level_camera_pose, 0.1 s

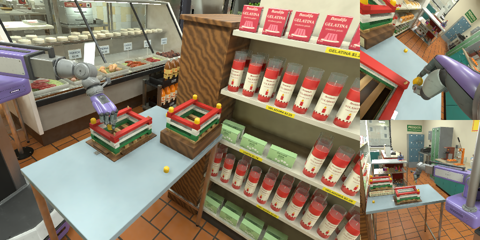R -241 488 747, 0 100 -1, 79 -1 -62, 2, tips 15 30 122, 16 63 122, 7 32 70, -8 28 65, -17 31 57. Base. Camera 656, 5 50 86, 100 -9 0
R440622437500600499579499438002t500500500i500500500m500500500r500500500l500500500 B500500500

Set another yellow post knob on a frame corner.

R442624440500600500579500439000t501516495i502487497m500501500r499500499
